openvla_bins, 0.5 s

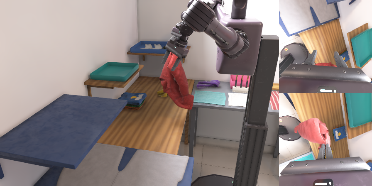R 236 -302 1574, -31 86 40, -85 -44 30, 2. L 153 -146 1253, -38 80 46, -66 -58 48, 60. Base. Camera 1624, -3 -92 -39

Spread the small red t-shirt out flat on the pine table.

129 128 126 128 128 128 0 129 129 126 128 128 128 138 129 128 128
